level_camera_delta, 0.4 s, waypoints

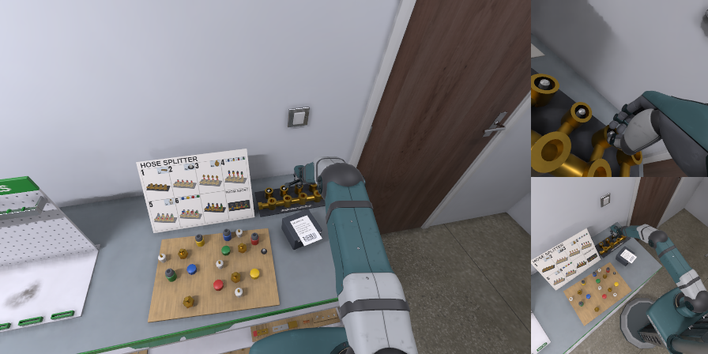R 151 862 776, 6 99 9, -9 -9 99, 8, tips 15 34 124, 24 56 125, 6 60 126. Base. Camera 928, 0 72 69, 100 0 0

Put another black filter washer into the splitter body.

R500500500500500500514t500495501i499509500m501506500 B500500500
